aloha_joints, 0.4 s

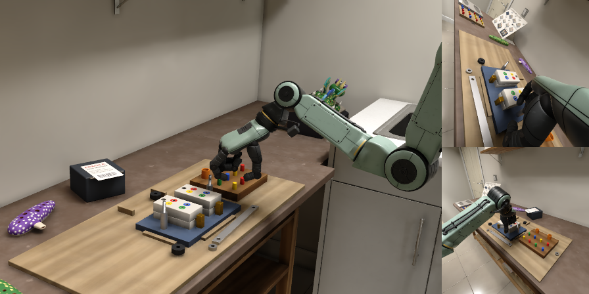R joints -13 7 106 25 -83 -44, 545 210 903, 7 0 -100, 50 86 4, 24, tips 22 26 129, 22 87 131, 8 52 89, -14 48 79. Torso joints 713. Base. Camera -459 1140 1477, 71 -62 -33, -64 -76 5
[-0.228, 0.121, 1.856, 0.444, -1.449, -0.765, 0.21, 0.022, 0.026, 0.129, 0.022, 0.087, 0.131, 0.008, 0.052, 0.089, -0.014, 0.048, 0.079, 0.713, 0.000, 0.000, 0.000]

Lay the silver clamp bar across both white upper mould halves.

[-0.238, 0.049, 1.921, 0.307, -1.373, -0.535, 0.19, 0.022, 0.028, 0.128, 0.022, 0.082, 0.130, 0.008, 0.052, 0.089, -0.014, 0.048, 0.079, 0.713, 0.000, 0.000, 0.000]
